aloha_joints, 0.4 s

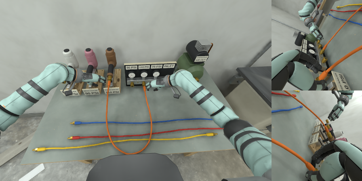R joints 33 35 -28 90 92 -66 -40, 516 -125 115, 32 15 -94, 16 97 20, 26, tips 12 21 104, 20 59 105, 6 59 105. L joints 39 53 -35 98 104 -60 -39, 513 171 180, 33 -14 -93, -15 97 -20, 25, tips 12 -22 104, 20 -59 105, 6 -60 106. Torso joints 338. Base. Head -3 49. Camera 93 -4 642, 62 -4 -78, -5 -100 0
[0.681, 0.922, -0.614, 1.702, 1.821, -1.045, -0.672, 0.31, 0.012, -0.022, 0.104, 0.020, -0.059, 0.105, 0.006, -0.060, 0.106, 0.570, 0.614, -0.491, 1.574, 1.604, -1.155, -0.707, 0.32, 0.012, 0.021, 0.104, 0.020, 0.059, 0.105, 0.006, 0.059, 0.105, 0.338, 0.000, 0.000, 0.000, -0.053, 0.855]

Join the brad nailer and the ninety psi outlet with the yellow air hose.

[0.319, 1.067, -0.436, 2.057, 1.358, -0.726, -0.470, 0.33, 0.012, -0.021, 0.104, 0.020, -0.059, 0.106, 0.006, -0.059, 0.106, 0.228, 0.664, -0.343, 1.932, 1.251, -0.930, -0.638, 0.32, 0.012, 0.019, 0.104, 0.020, 0.058, 0.105, 0.005, 0.058, 0.105, 0.339, 0.000, 0.000, 0.000, -0.051, 0.854]
